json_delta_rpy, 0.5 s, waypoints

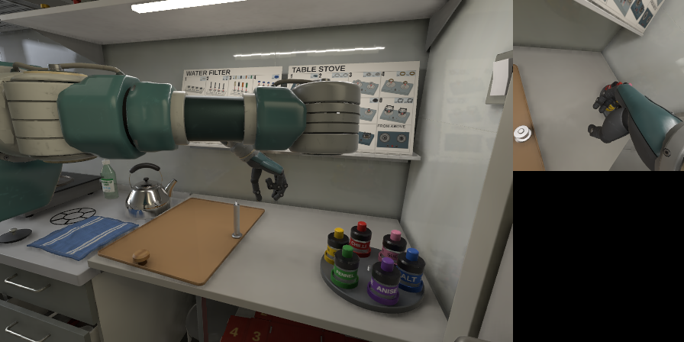R 483 -326 1041, 0 0 -100, 57 -82 0, 32, tips 15 23 125, 24 70 126, 6 70 126, -10 40 66, -21 40 60. Base. Camera -174 -502 1303, 92 29 -27, 31 -95 0

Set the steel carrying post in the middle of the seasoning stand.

{"arm": {"position": {"x": 43.1, "y": 116.7, "z": -30.0}, "rotation": {"roll": 0.4, "pitch": 0.0, "yaw": 19.7}, "thumb": {"thumb_x": 0.1, "thumb_y": 0.1, "thumb_z": 0.0}, "index": {"index_x": 0.0, "index_y": -0.1, "index_z": 0.0}, "middle": {"middle_x": 0.0, "middle_y": -0.1, "middle_z": 0.0}, "little": {"little_x": 0.2, "little_y": 0.0, "little_z": 0.1}}, "base": {"forward": 0.0, "left": -0.1, "turn_left": 0.0}}
